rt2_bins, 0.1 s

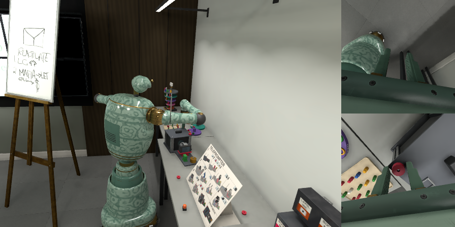R 489 -193 155, 0 1 -100, -88 -47 0, 34. L 334 357 53, -1 0 -100, 98 -18 -1, 32. Base. Camera -946 -1205 919, 73 59 -35, 64 -77 4

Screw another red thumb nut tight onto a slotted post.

0 128 128 128 128 128 170 176 128 128 128 128 128 128 181 128 128 128
